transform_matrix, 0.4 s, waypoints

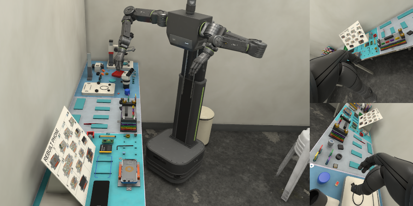R 395 -320 201, 0 1 -100, 93 36 0, 41, tips 12 13 105, 20 66 106, 5 66 106, -9 34 56, -18 33 50. L 386 322 387, 0 0 -100, -97 26 0, 81, tips 13 10 103, 18 -89 104, 3 -90 105, -11 -90 102, -24 -88 86. Base. Camera 1742 1116 1016, -68 -55 -48, -66 75 7
right matrix: -0.364 0.931 0.001 0.395 0.931 0.364 0.005 -0.320 0.004 0.003 -1.000 0.201; gripper: 0.041; thumb: 0.012 0.013 0.105; index: 0.020 0.066 0.106; middle: 0.005 0.066 0.106; ring: -0.009 0.034 0.056; little: -0.018 0.033 0.050
left matrix: -0.255 -0.967 -0.001 0.386 -0.967 0.255 0.000 0.322 0.000 0.001 -1.000 0.387; gripper: 0.081; thumb: 0.013 0.010 0.103; index: 0.018 -0.089 0.104; middle: 0.003 -0.090 0.105; ring: -0.011 -0.090 0.102; little: -0.024 -0.088 0.086
base: 0.000 0.000 0.000

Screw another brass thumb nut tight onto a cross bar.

right matrix: -0.167 0.986 -0.001 0.327 0.986 0.167 -0.002 -0.460 -0.001 -0.001 -1.000 0.201
left matrix: -0.255 -0.967 -0.001 0.386 -0.967 0.255 -0.001 0.322 0.001 0.001 -1.000 0.387
